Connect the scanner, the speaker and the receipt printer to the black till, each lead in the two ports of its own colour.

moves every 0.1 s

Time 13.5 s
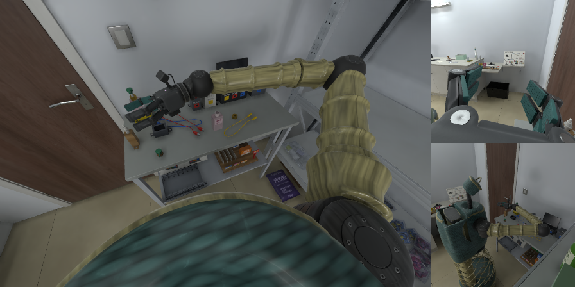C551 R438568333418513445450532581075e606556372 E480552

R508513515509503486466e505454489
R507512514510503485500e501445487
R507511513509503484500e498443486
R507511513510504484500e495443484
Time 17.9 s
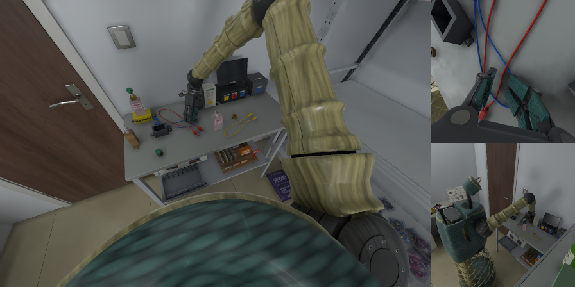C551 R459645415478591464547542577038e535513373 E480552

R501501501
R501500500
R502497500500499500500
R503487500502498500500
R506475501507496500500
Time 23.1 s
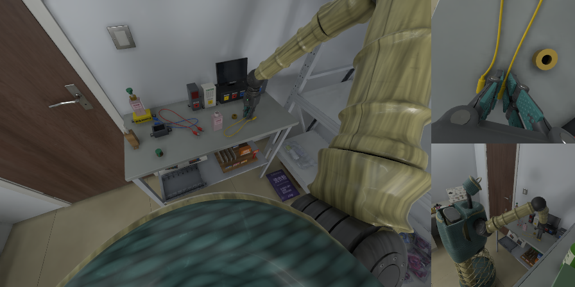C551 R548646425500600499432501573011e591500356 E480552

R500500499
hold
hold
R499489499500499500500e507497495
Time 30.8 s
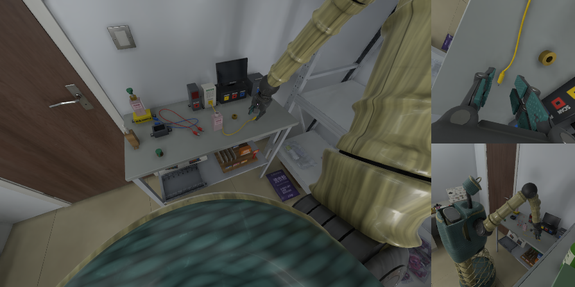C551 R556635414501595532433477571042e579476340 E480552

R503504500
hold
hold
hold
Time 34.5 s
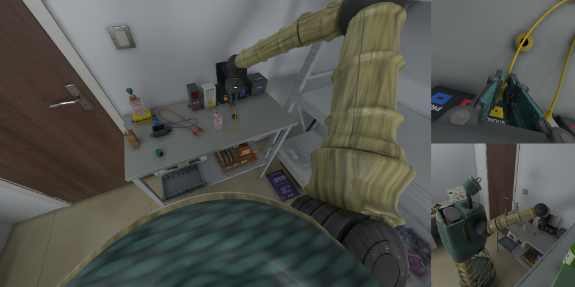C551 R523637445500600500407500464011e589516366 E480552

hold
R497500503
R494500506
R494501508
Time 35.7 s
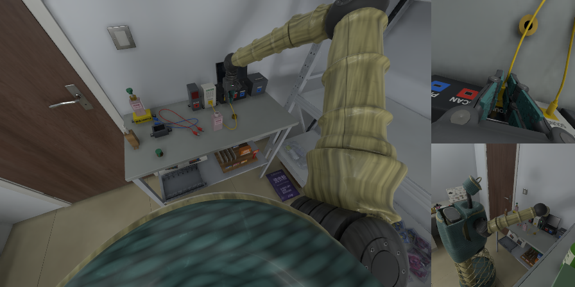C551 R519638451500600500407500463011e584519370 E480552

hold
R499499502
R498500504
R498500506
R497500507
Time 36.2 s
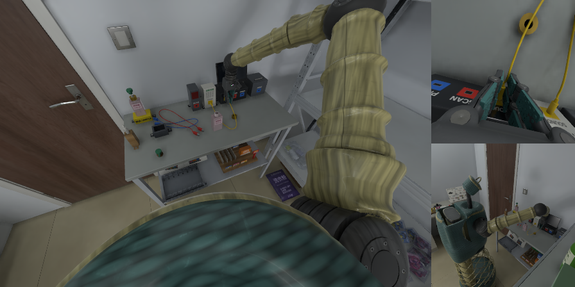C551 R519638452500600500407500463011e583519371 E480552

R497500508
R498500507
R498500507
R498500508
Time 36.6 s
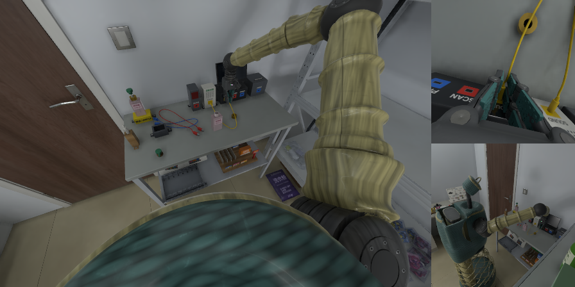C551 R518638453500600500407500463011e582520372 E480552

R496500509
Re500505502
hold
hold
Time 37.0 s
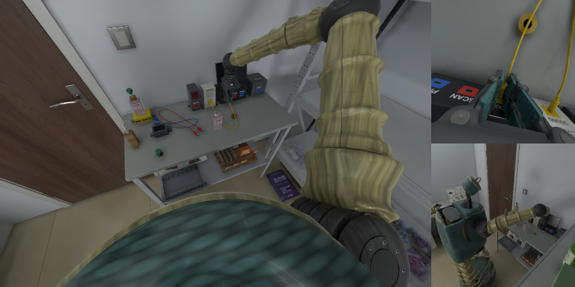C551 R518638454501600499407500463011e582521372 E480552

R498500505
R499500502
R500500500
R501500499
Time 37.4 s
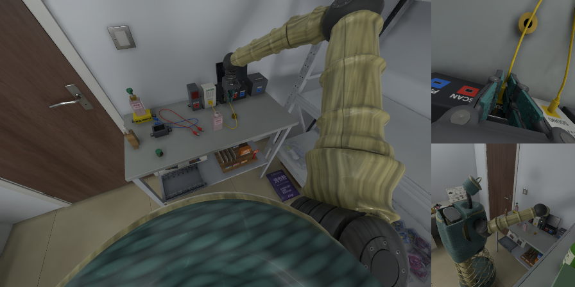C551 R519638453500600500407500463011e583520371 E480552

hold
hold
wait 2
R501500498
R502499498
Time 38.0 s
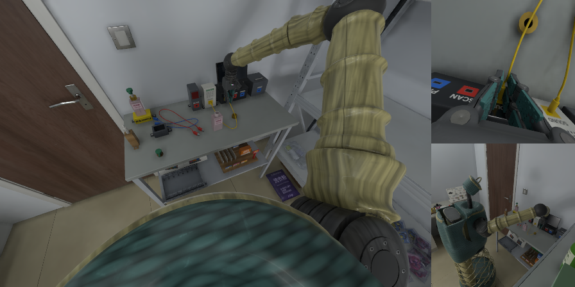C551 R519638453500600501407500463011e584520370 E480552

hold
hold
R502499498500500500517
hold
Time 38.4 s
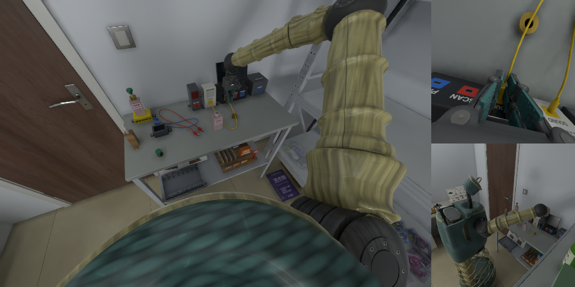C551 R519638452499600501407500463017e584520370 E480552

hold
hold
R499495498
R501484495
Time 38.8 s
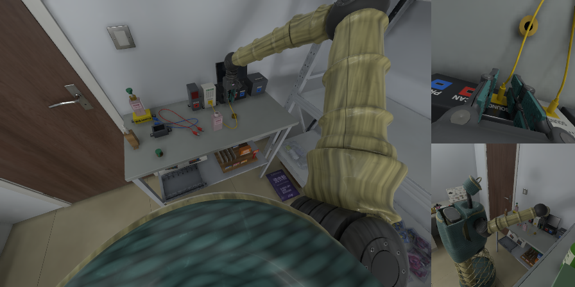C551 R519636452500600501407500463028e585519369 E480552

R504472486502494499514
R506465473506483498500
R502464467511473498500e530470471
R492466469514467497500e527473472
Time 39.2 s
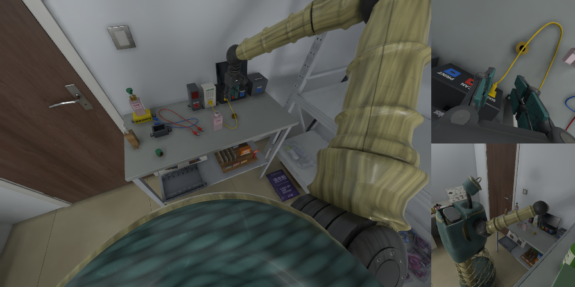C551 R521622441500599513422508438042e593508361 E480552

R483471474515465496500e517475476
R477476477515464495500e509478480
R474481477514463494500e506483484
R474484476513462493500e503486488
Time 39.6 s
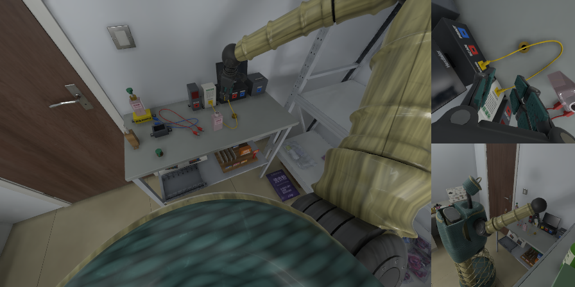C551 R511612431495594534467530411042e598498351 E480552

R474489476510462491500e501490492
R473493476508462490500e497493496
R473496476506462488500e494494498
R474497475504462487500e491495500
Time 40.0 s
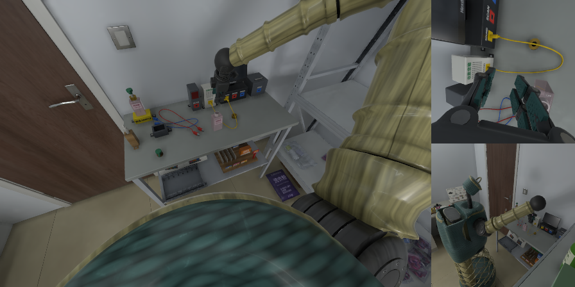C551 R499609420489591540526541413042e597494349 E480552

R474498475503462486500e489496502
R474499476504462486500e488495503
R474501475504461486500e486495503
R474501475504461487500e486496503
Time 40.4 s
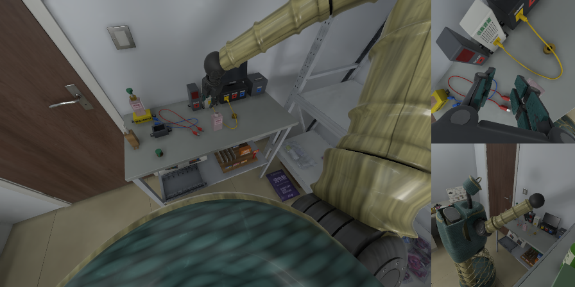C551 R488609409486591538577534446042e591492350 E480552

R474503475504462486500e482496504
R474504476503462484500e476495505
R474508476502463482500e469495507
R475510476501465480500e460494508
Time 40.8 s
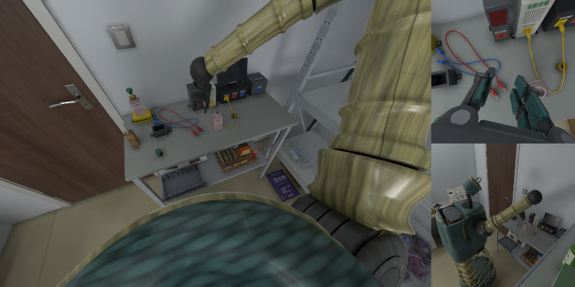C551 R477612399489593534599512498042e581489352 E480552

R477514477501466477500e451494509
R477517478500468475500e443496509
R479523479498470473500e436500509
R481528481498471472500e431505509
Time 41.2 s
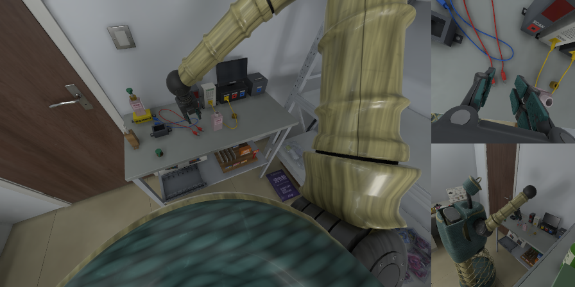C551 R468621390510594532586476544042e556487356 E480552

R485531485498473474500
R488532488497477479500
R492527493497483485500
R497520498498489491500
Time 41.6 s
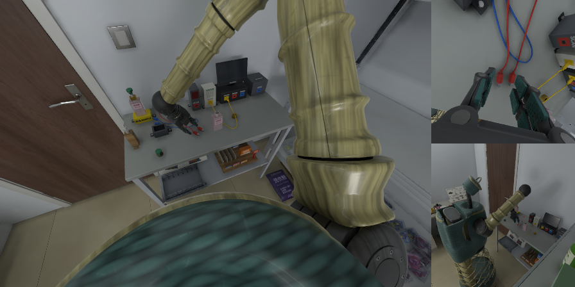C551 R463633385526590534558457569042e532492359 E480552

R501512501499494495500e490509505
R501505500
R500501500
hold
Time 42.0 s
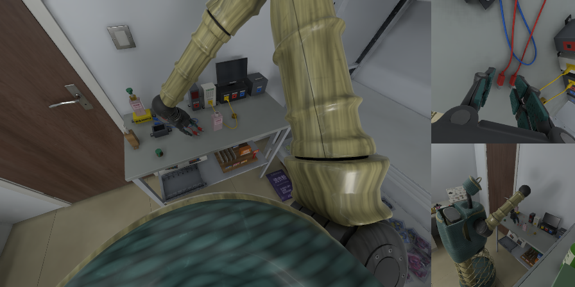C551 R463636386527590535555456571042e529495361 E480552

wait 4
R499500500
hold
hold
hold
R499502501500499500477
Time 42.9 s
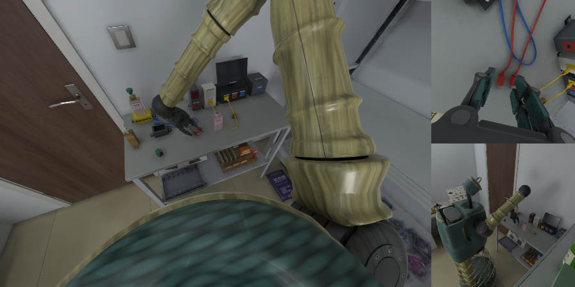C551 R463636386527590535555456571042e529495361 E480552

R499506501
R498511502500498500500
R498514504500497500500
R500514504
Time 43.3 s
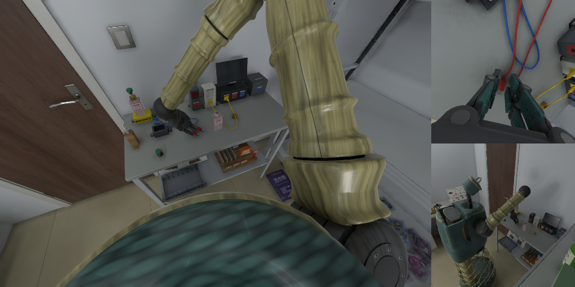C551 R463640387526590535553456573019e527497362 E480552

R501512503500498500500
R501508503e500506504
R501505502e502505504
hold
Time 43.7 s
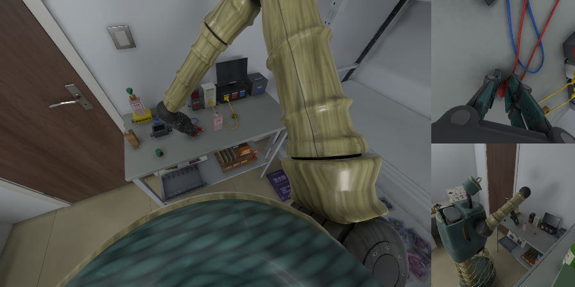C551 R463644388526590536552456574019e526500364 E480552

hold
hold
R501503501
R501504501
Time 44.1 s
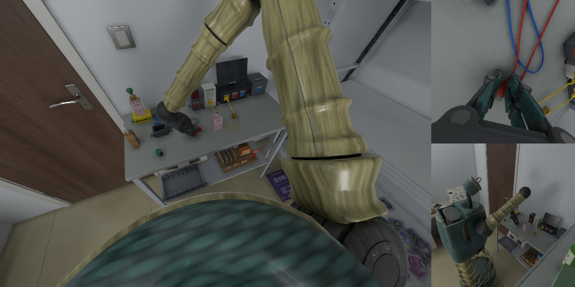C551 R463644388526590536552456573019e526500364 E480552

R501504501
hold
R501504501500500501500
hold
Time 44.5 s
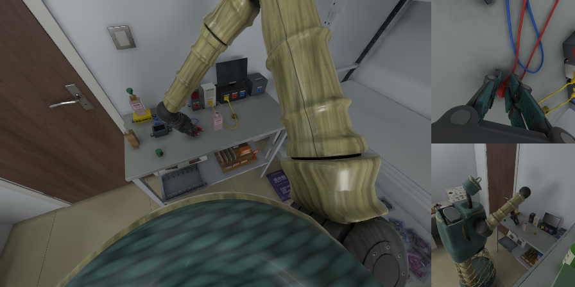C551 R463644389526589536551455573019e526500364 E480552

hold
R502504502
R503505504
R504506505
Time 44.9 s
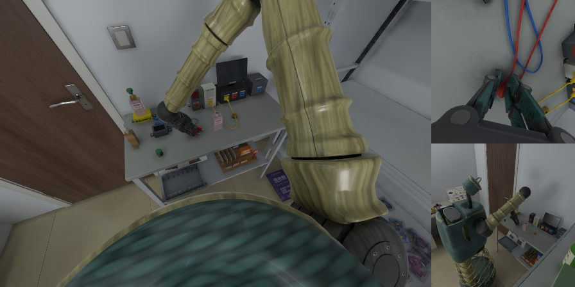C551 R464644390526589537551455573019e526500364 E480552

R504506505
R503507504
R502506503499500501496
R503505505495500504500
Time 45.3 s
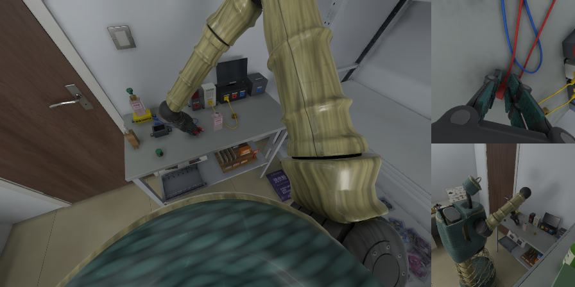C551 R465645391525590536552456574018e528501365 E480552

R504505506491500507500
R504506506488501509497e541516514
R504505504487503509500e543520515
R503504504488506510500e542521513
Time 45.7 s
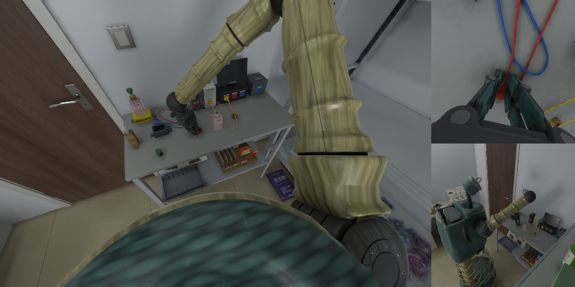C551 R466645392514597520557475578017e544506370 E480552

R503503504488509510500
R503503503490510509500
R502503503493510507500
R501503502495508505500
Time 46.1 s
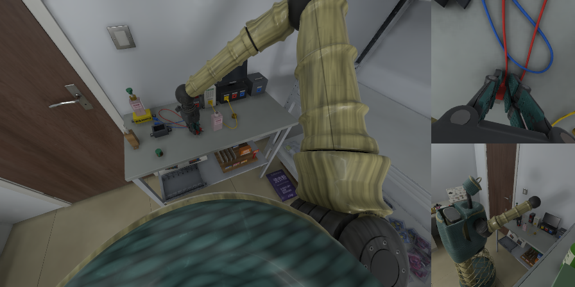C551 R467646394503600504570495572017e558513373 E480552

R501503501496506504500
R501503501
hold
R500503500
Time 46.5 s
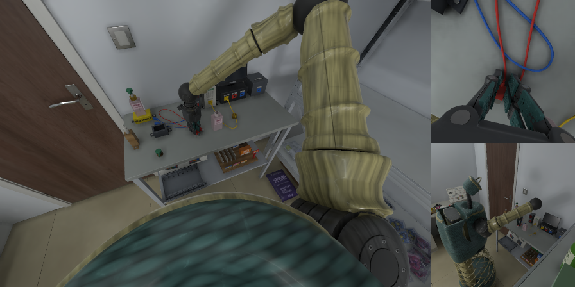C551 R467646394500600500573500568017e561515374 E480552

R500503500500500500492
R500503500500500500492
R500503500500500500492
hold
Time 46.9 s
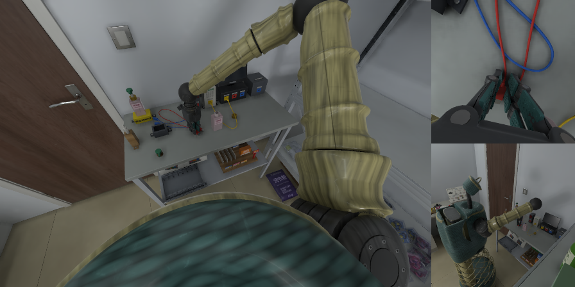C551 R467646394500600500573500568016e561516374 E480552

R500504500
R500507500
R500508500
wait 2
R499497502501502500500
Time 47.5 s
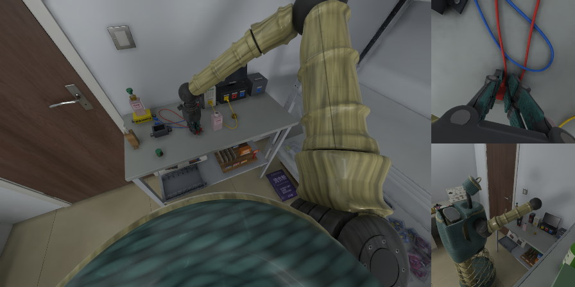C551 R467646394500600500573500568016e561516374 E480552

R498485505501505500500
R493467513504515503500e505482491
R488456520507525506500
R486457526509530508500
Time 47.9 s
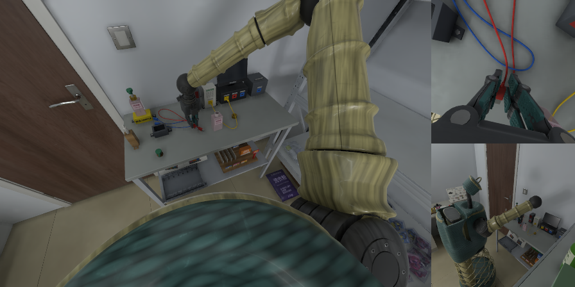C551 R464634399496600506586500550016e562508370 E480552

R487464529510532511500
R496469531511534513500e501470480
R509474531510535514500e505472480
R520480529508535515500e509474480
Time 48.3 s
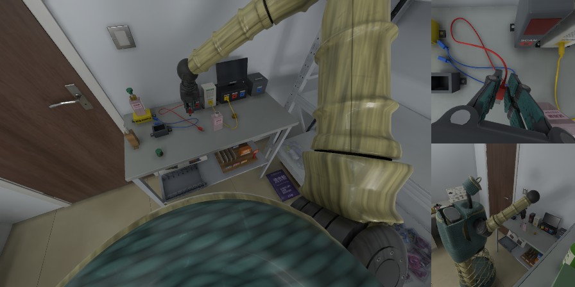C551 R463620413486596525599513503016e563495361 E480552

R527486526506536515500e509477481
R532491524503537514500e510482484
R534494521500537513500e511487487
R536497518497537513500
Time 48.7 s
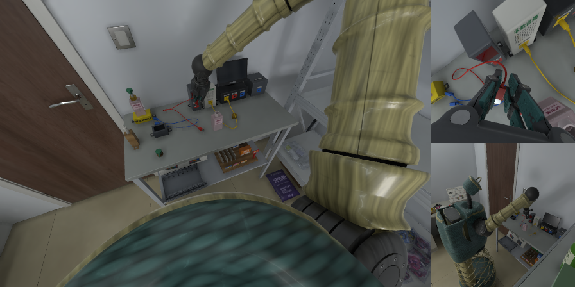C551 R476616423484591538582534454016e568488355 E480552

R536499517496537513500
R536499517495537513500e512495494
R536500516495538513500e513497495
R536500516496537513500e511497494
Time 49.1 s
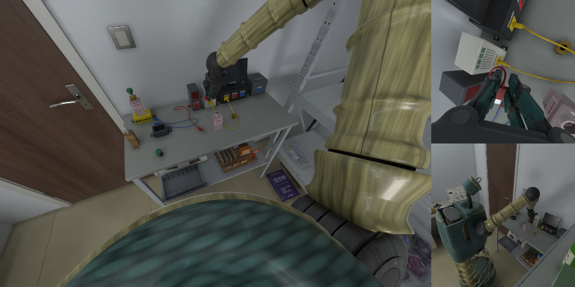C551 R493616431487591540536542417016e574486351 E480552

R536501515496537513500e510498494
R537501515494537512500e513501497
R538502515491537510500e516506501
R538504514488536509500e519512504
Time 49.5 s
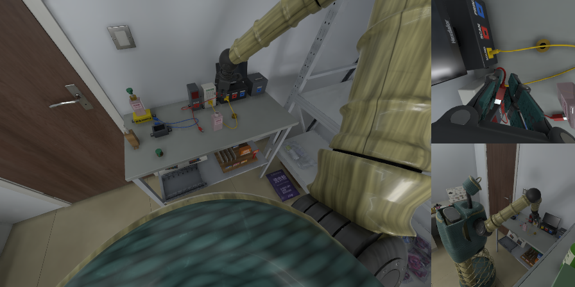C551 R509616437492592537479535409016e580487350 E480552

R539507513486536507500e519516507
R539510512485535505500e517519509
R539515510484534504500
R538523507484533503500
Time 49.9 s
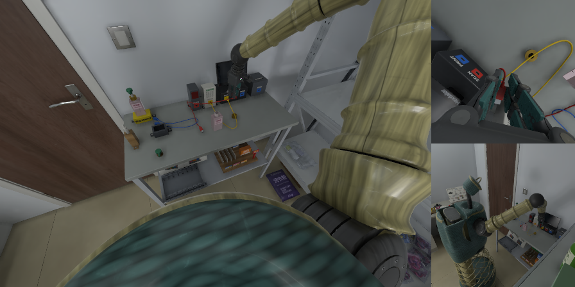C551 R526620442498598518431512428016e588495354 E480552

R534529506486531501500
R524531511489527500500
R513529517493521500500e490525521
R503521517497512499500e490521517
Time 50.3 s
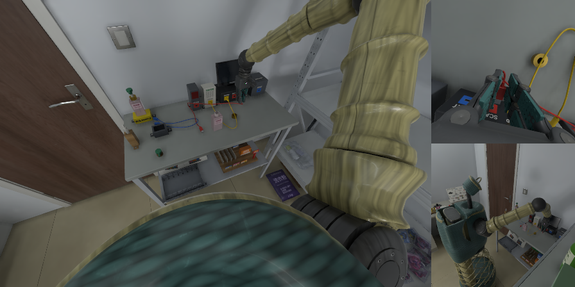C551 R537633447500600501408500460016e586505362 E480552

R498513513500505499500e491513511
R498505506e494505505
R498500501
hold
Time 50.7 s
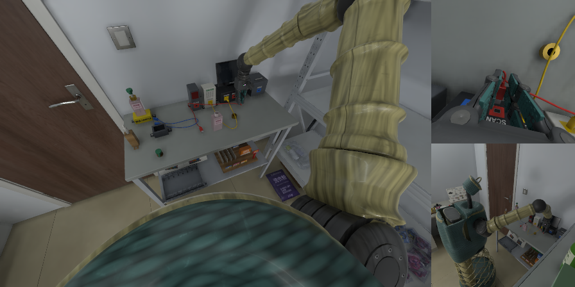C551 R537637451501600500406501465016e583509365 E480552

R500499500
R499500501
R496500504
R493501506
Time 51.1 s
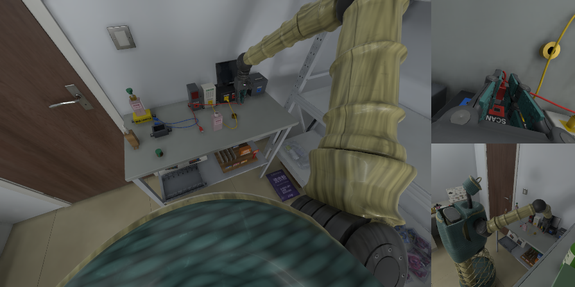C551 R536637452501600500407501464016e582509365 E480552

R494501508
R496500507
R497499507
R497499507
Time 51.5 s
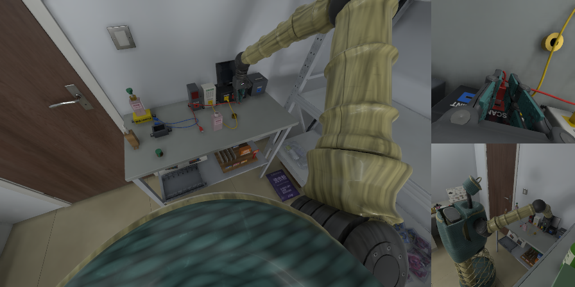C551 R534638455501600500407501464016e580511367 E480552

R496499506
R496500509
R496500509
R495500509502499501500
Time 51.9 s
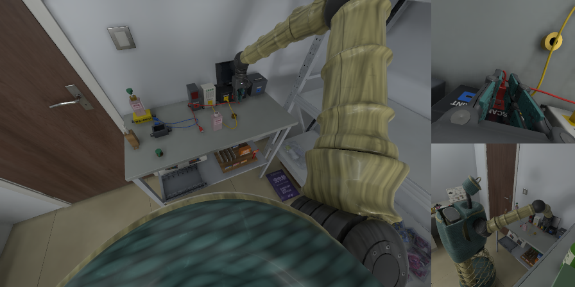C551 R534637456501600498407501464016e579513369 E480552

hold
hold
R497500505
R498500502
